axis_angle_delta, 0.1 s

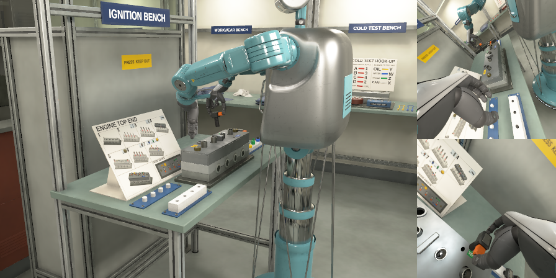R 427 -98 240, -20 0 -98, 98 -1 -20, 33, tips 15 14 124, 16 80 126, 6 45 63. L 270 397 265, 0 0 -100, -50 87 0, 32, tips 16 -23 124, 24 -70 125, 6 -70 125. Base. Camera -383 1492 572, 46 -85 -25, -88 -47 0

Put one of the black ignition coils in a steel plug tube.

right position: -1.0 5.4 0.2; rotation: -0.05 1.00 -0.01 2.3; gripper: 1.8; thumb: 0.1 1.7 -0.2; index: 0.1 -1.7 -0.2; middle: 0.0 0.0 0.0
left position: 0.0 0.0 0.0; rotation: -0.92 -0.38 0.03 0.1; gripper: 3.2; thumb: 0.0 0.0 0.0; index: 0.0 0.0 0.0; middle: 0.0 -0.1 0.0
